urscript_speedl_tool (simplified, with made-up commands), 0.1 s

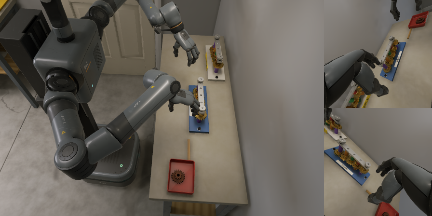R 85 772 536, 0 100 0, 100 0 9, 69, tips 17 4 124, 28 90 125, 6 90 125, -16 90 121. L 106 775 831, 1 100 0, -76 1 66, 70, tips 17 -4 124, 27 -90 125, 6 -90 124, -16 -90 121. Base. Camera 981, 0 82 57, 100 0 0

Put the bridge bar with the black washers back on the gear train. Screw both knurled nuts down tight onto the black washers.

right: speedl(in_tool([0.000, 0.000, 0.000, 0.00, 0.00, 0.00]), a=5)
right: rq_move(70)
right: set_thumb([0.000, 0.000, 0.000])
right: set_index([0.000, 0.000, 0.000])
right: set_middle([0.000, 0.000, 0.000])
right: set_ring([0.000, 0.000, 0.000])
left: speedl(in_tool([0.000, 0.000, 0.000, 0.00, 0.00, 0.00]), a=5)
left: rq_move(69)
left: set_thumb([0.000, 0.000, 0.000])
left: set_index([0.000, 0.000, 0.000])
left: set_middle([0.000, 0.000, 0.000])
left: set_ring([0.000, 0.000, 0.000])
set_base([0.000, 0.000, 0.00])
